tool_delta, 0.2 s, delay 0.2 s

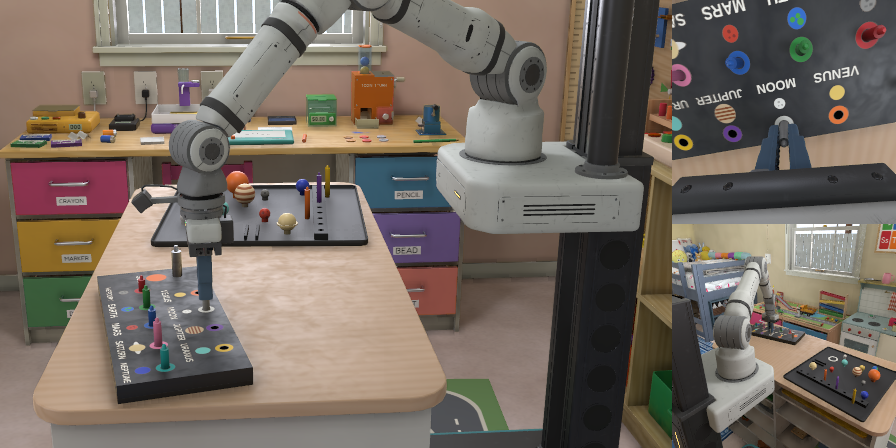R -197 494 1240, 0 100 0, -21 0 98, 9. Base. Camera 553, 0 30 95, 100 -1 0

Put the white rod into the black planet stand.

R500500510500500500491 B500500500
